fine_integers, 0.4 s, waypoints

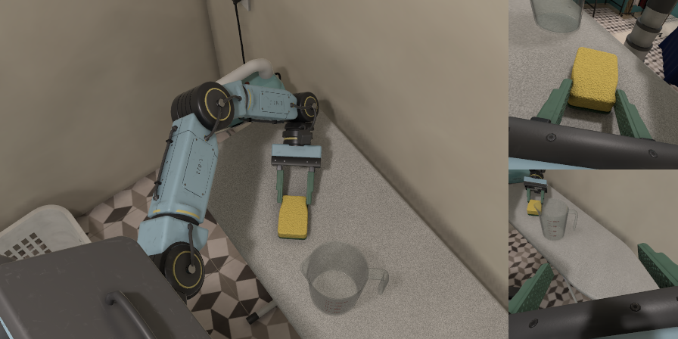R 391 -23 1207, 18 88 -45, 90 4 43, 110. L 188 537 909, 8 -90 -42, -100 -9 -1, 54. Camera 296 -66 2163, -15 46 -87, 98 18 -7
39096,-2310,120738,-13934,-18941,-13212,11000,18806,53692,90863,16007,-14744,10277,5428

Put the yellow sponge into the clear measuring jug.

39079,-2321,120800,-13940,-18937,-13203,11000,19104,53650,92214,16182,-15061,9904,5317
